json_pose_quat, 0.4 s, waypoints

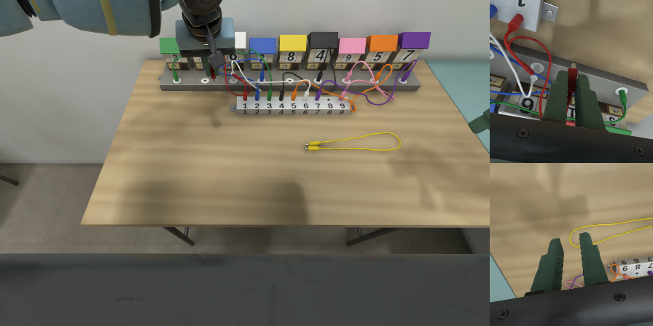R 431 -392 189, 7 1 -100, -8 100 0, 20. L 664 81 118, 30 3 -95, -10 100 0, 10. Base. Head 0 60. Camera 212 0 445, 50 0 -87, 0 -100 0
{"right": {"position": [0.431, -0.392, 0.189], "rotation": [0.038, -0.037, 0.999, 0.003], "gripper": 0.020}, "left": {"position": [0.664, 0.081, 0.118], "rotation": [0.150, -0.049, 0.987, 0.009], "gripper": 0.010}, "base": [0.000, 0.000, 0.000], "head": [0.001, 1.052]}

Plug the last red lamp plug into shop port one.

{"left": {"position": [0.712, 0.109, 0.119], "rotation": [0.285, -0.016, 0.958, 0.006], "gripper": 0.000}, "head": [-0.002, 1.051]}
